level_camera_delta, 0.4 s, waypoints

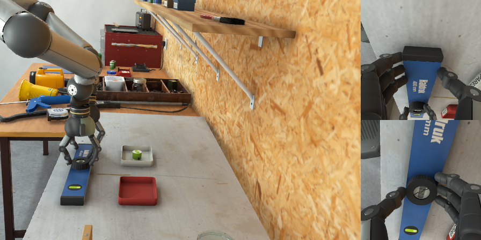R -277 531 1179, 1 100 1, 92 -1 39, 50, tips 0 -34 145, 23 31 146, 0 34 147, -23 32 147. L -296 549 1346, 4 96 -29, 99 0 11, 54, tips 0 37 145, 23 -36 147, 0 -34 147, -23 -29 146. Base. Camera 1320, 2 30 95, 100 -8 0

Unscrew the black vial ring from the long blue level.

R499500499500453499483t500514497i500493499m500489498r500493499 L501501500501500501486t500472493i500520495m500519496r500510499 B500500500
